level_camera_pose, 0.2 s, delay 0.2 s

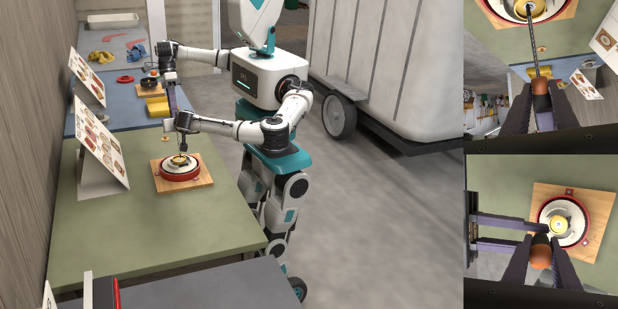R -223 638 1406, 13 91 -40, -27 42 87, 29. L -216 670 1392, -26 47 84, -95 0 -30, 29. Base. Camera 1745, 0 50 87, 100 0 0
R444660601513591460473542587029 L446667598474547584405500470029 B500500500

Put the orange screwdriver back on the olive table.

R444660601513591460473542587052 L446667598474547584405500470000
